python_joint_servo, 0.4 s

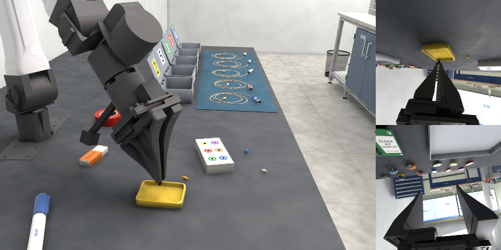R joints -23 -47 145 34 62 -23, 290 -328 126, 79 17 -59, -22 98 0, 75. L joints 36 -9 141 4 88 -3, 331 100 39, 54 -43 -72, 63 78 1, 6. Camera 378 -357 327, -1 91 -41, 100 1 2
right.servo_j([-0.403, -0.828, 2.532, 0.595, 1.081, -0.398])
right.gripper.move(0.075)
left.servo_j([0.624, -0.164, 2.469, 0.070, 1.537, -0.049])
left.gripper.move(0.006)

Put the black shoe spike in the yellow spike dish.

left.servo_j([0.630, -0.159, 2.472, 0.068, 1.540, -0.050])
left.gripper.move(0.002)
